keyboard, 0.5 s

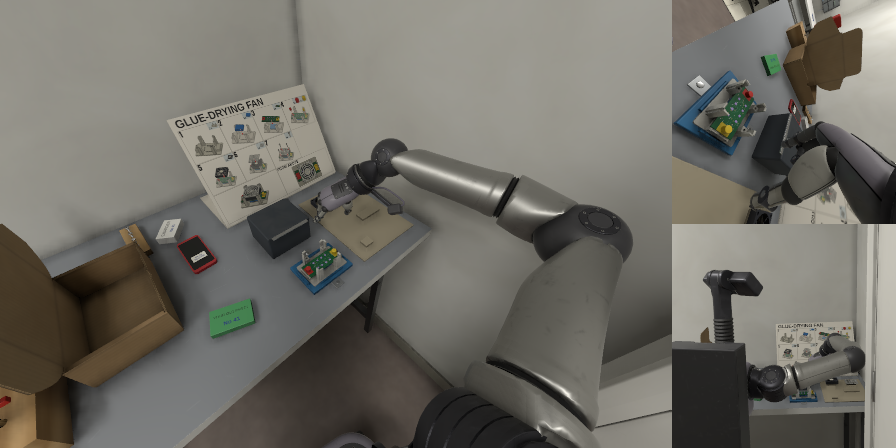R -13 407 447, -14 92 37, -94 -1 -34, 47, tips 12 -2 105, 13 77 107, 5 37 62, -9 34 56. Base. Head -27 44. Camera 512, 0 70 72, 100 0 0

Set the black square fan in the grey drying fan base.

> a6 f7 w72 k4 e33
